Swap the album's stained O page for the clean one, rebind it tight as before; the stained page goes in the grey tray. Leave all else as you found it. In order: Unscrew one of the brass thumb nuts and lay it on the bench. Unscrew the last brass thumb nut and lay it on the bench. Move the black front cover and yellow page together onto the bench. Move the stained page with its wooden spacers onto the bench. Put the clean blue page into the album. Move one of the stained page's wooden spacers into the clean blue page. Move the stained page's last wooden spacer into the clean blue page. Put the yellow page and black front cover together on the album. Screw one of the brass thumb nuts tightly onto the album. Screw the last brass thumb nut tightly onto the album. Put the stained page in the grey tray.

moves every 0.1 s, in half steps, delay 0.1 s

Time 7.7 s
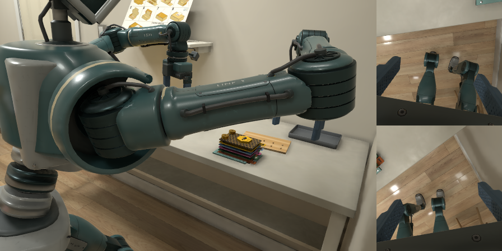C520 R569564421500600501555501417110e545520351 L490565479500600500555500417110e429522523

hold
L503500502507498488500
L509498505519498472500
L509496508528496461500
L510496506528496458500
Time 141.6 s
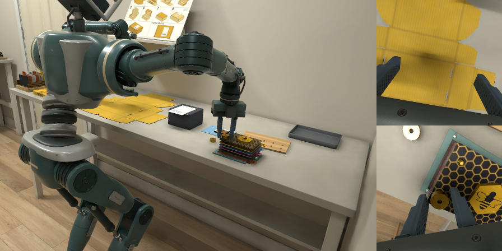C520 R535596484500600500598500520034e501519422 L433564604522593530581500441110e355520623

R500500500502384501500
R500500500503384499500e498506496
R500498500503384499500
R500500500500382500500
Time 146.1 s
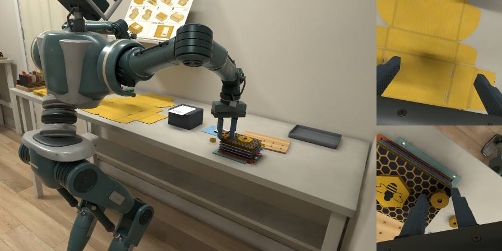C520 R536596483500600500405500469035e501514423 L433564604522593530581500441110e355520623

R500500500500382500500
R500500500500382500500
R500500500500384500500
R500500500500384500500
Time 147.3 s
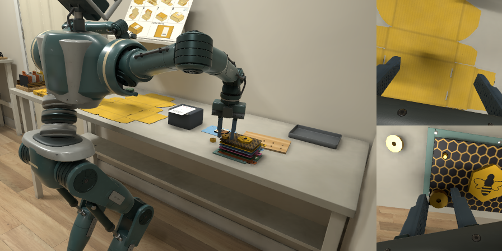C520 R536596483500600500599500486035e501518422 L433564604522593530581500441110e355520623

R500500500500384500500e500512496
R500500500500382500500
R500500500500382500500
R500500500500382500500
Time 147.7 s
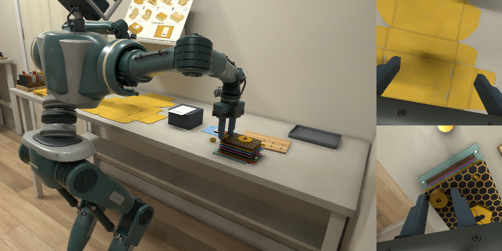C520 R536597483500600500572500569035e501520421 L433564604522593530581500441110e355520623

R500500500502382501500
R500500500502382501500
R500500500503382499500
R500500500503382499500
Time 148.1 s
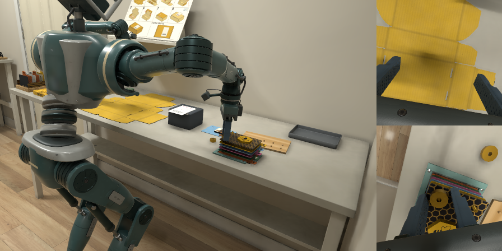C520 R536596483500600500492500600035e501521421 L433564604522593530581500441110e355520623

R500500500500398500484e501508498
R500500500500482500500
R500500500500572500500
R500500500498610499500
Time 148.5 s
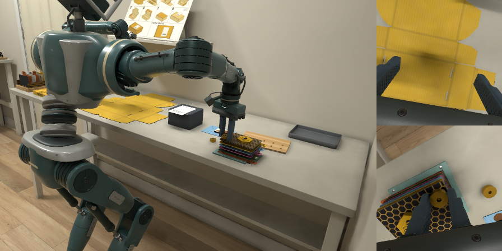C520 R536596483500600500439500579025e501521420 L433564604522593530581500441110e355520623

R500500500497618501500
R500500500500618500491
R500500500500618500500e498500499
R500500500498620499500
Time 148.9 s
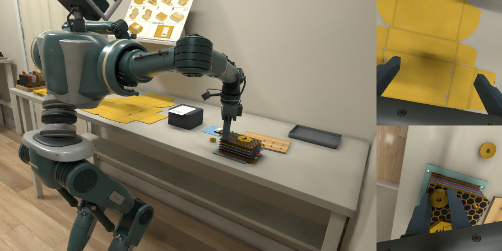C520 R535597483500600500520500598024e501520421 L433564604522593530581500441110e355520623

R500500500497618501500
R500500500499618502500
R501500498500618500500
R501500498497618501500
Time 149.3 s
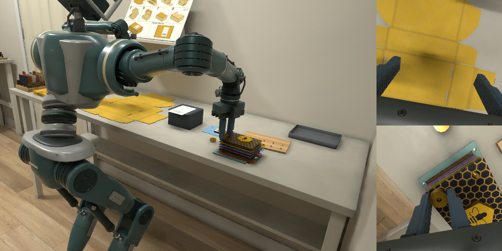C520 R535596483500600500589500545024e501519421 L433564604522593530581500441110e355520623

R500500500499620502500
R502502501500618500500e500500500
R501502498498618499500
R503500499498618499500
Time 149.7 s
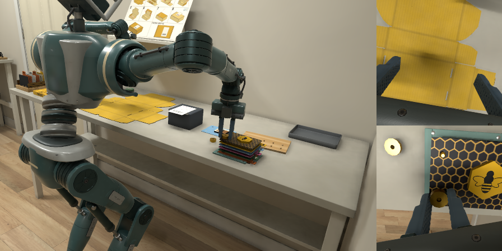C520 R535597483500600500591500458024e501518422 L433564604522593530581500441110e355521623

R503500499499620502500
R504500498497620501500
R502502497498620499500
R502502497498620499490
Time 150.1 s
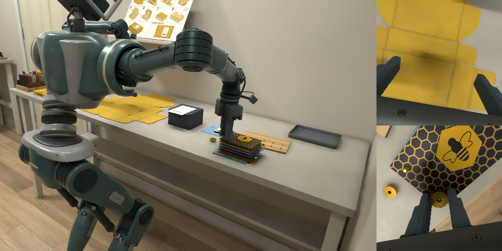C520 R535596484499600500525500403026e501517422 L433564604522593530581500441110e355521623

R499500497497620501490e500498500
R501500498498620499500
R501500498498614499500
R499500497500570500490
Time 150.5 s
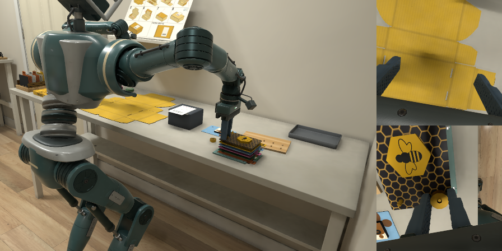C520 R536597483500600500440500420026e501516423 L433564604522593530581500441110e355520623

R498500499500526500490
R498500499499506502490
hold
hold
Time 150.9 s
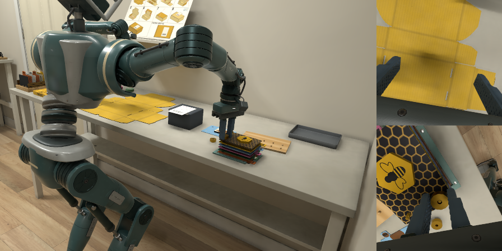C520 R536597483500600500418500443025e501515423 L433564604522593530581500441110e355520623

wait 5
R498500499
hold
hold
hold
R498500499500544500500
R498500499498588499500
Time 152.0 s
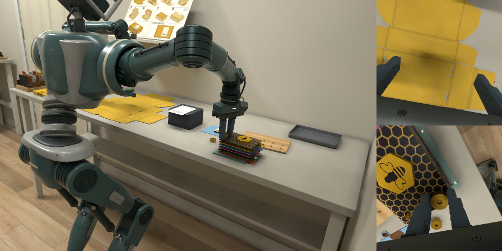C520 R535597483500600500415500447024e501515423 L433564604522593530581500441110e355520623

R500500500497600501500
R500502500499598502500
R500502500500562500490
R500500500500524500511
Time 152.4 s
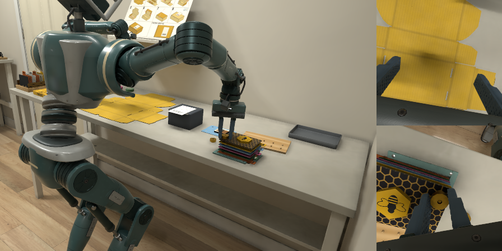C520 R535597483500600500401500513025e501513424 L433564604522593530581500441110e355520623

hold
R503498499
hold
hold
